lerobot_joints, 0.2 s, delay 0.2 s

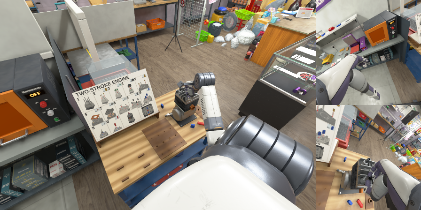R joints 3 23 43 101 18 -81 -1, 420 -604 242, 0 0 -100, 80 -60 0, 2, tips 17 33 106, 18 57 108, 6 43 72, -10 40 64, -21 39 58. L joints -13 67 52 118 84 -95 16, 396 466 514, 0 -17 -99, -100 -1 0, 96, tips 15 12 123, 21 -106 124, 4 -106 125, -13 -107 122, -28 -104 102. Torso joints 906. Base. Head -44 47. Camera 108 -56 817, 49 -47 -73, -70 -72 0
{"right_j1.pos": 2.7, "right_j2.pos": 23.4, "right_j3.pos": 42.7, "right_j4.pos": 101.3, "right_j5.pos": 17.6, "right_j6.pos": -81.4, "right_j7.pos": -0.5, "right_grip.pos": 2, "right_thumb_x.pos": 17.0, "right_thumb_y.pos": 33.4, "right_thumb_z.pos": 105.7, "right_index_x.pos": 18.4, "right_index_y.pos": 57.3, "right_index_z.pos": 107.8, "right_middle_x.pos": 6.3, "right_middle_y.pos": 43.3, "right_middle_z.pos": 71.9, "right_ring_x.pos": -9.7, "right_ring_y.pos": 40.2, "right_ring_z.pos": 64.2, "right_little_x.pos": -21.1, "right_little_y.pos": 39.0, "right_little_z.pos": 58.0, "left_j1.pos": -13.1, "left_j2.pos": 67.0, "left_j3.pos": 52.0, "left_j4.pos": 117.6, "left_j5.pos": 84.5, "left_j6.pos": -94.6, "left_j7.pos": 15.9, "left_grip.pos": 100, "left_thumb_x.pos": 15.0, "left_thumb_y.pos": 12.0, "left_thumb_z.pos": 123.1, "left_index_x.pos": 21.1, "left_index_y.pos": -105.6, "left_index_z.pos": 124.2, "left_middle_x.pos": 4.0, "left_middle_y.pos": -106.2, "left_middle_z.pos": 125.3, "left_ring_x.pos": -12.6, "left_ring_y.pos": -106.9, "left_ring_z.pos": 121.5, "left_little_x.pos": -28.2, "left_little_y.pos": -104.4, "left_little_z.pos": 102.2, "t1.pos": 906.0, "forward.pos": 0.0, "left.pos": 0.0, "turn_left.pos": 0.0, "pan.pos": -44.1, "tilt.pos": 46.9}

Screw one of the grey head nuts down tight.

{"right_j1.pos": 8.1, "right_j2.pos": 17.8, "right_j3.pos": 40.0, "right_j4.pos": 103.0, "right_j5.pos": -4.5, "right_j6.pos": -85.8, "right_j7.pos": 20.1, "right_grip.pos": 1, "right_thumb_x.pos": 22.0, "right_thumb_y.pos": 64.4, "right_thumb_z.pos": 83.7, "right_index_x.pos": 25.5, "right_index_y.pos": 28.3, "right_index_z.pos": 82.8, "right_middle_x.pos": 6.3, "right_middle_y.pos": 43.3, "right_middle_z.pos": 68.0, "right_ring_x.pos": -9.7, "right_ring_y.pos": 40.1, "right_ring_z.pos": 60.2, "right_little_x.pos": -20.1, "right_little_y.pos": 40.0, "right_little_z.pos": 54.5, "left_j1.pos": -13.1, "left_j2.pos": 66.9, "left_j3.pos": 52.1, "left_j4.pos": 117.7, "left_j5.pos": 84.5, "left_j6.pos": -94.6, "left_j7.pos": 15.9, "left_grip.pos": 100, "left_thumb_x.pos": 15.0, "left_thumb_y.pos": 12.0, "left_thumb_z.pos": 123.1, "left_index_x.pos": 21.1, "left_index_y.pos": -105.6, "left_index_z.pos": 124.2, "left_middle_x.pos": 4.0, "left_middle_y.pos": -106.2, "left_middle_z.pos": 125.3, "left_ring_x.pos": -12.6, "left_ring_y.pos": -106.9, "left_ring_z.pos": 121.5, "left_little_x.pos": -28.2, "left_little_y.pos": -104.4, "left_little_z.pos": 102.2, "t1.pos": 906.1, "forward.pos": 0.0, "left.pos": 0.1, "turn_left.pos": 0.0, "pan.pos": -44.1, "tilt.pos": 46.9}
